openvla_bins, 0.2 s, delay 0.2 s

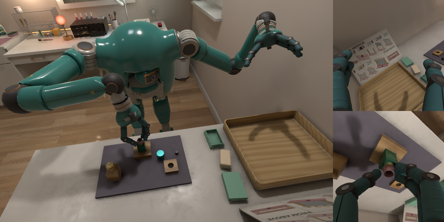R -105 109 651, 27 82 50, 73 -51 45, 24, tips 0 -22 145, 12 20 147, -12 19 146. L 353 -181 571, -23 81 -54, -83 12 54, 126, tips 0 75 145, 12 -74 147, -12 -74 147. Base. Camera 604, -6 -74 -67

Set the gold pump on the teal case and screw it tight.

124 121 115 128 114 122 73 128 124 128 128 131 128 128 132 128 128 128 128 128 128 128 255 128 128 128 128 128 128 128 128 128 128 128 128
